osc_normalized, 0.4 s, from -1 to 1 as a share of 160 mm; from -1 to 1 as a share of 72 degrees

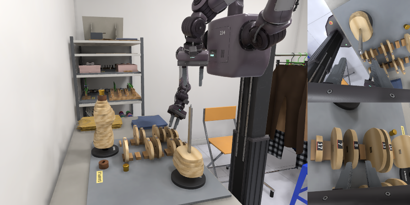R 280 -202 154, 49 48 -73, 84 -5 54, 25. L 349 161 468, -13 -20 -97, 84 -55 0, 49. Base. Camera 736 898 580, -28 -93 -23, -96 29 0

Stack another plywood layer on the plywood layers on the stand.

[0.064, -0.477, -0.044, 0.007, 0.220, -0.002, 0.55, 0.000, 0.000, 0.000, 0.000, 0.000, 0.000, 0.11, 0.000, 0.000, 0.000]
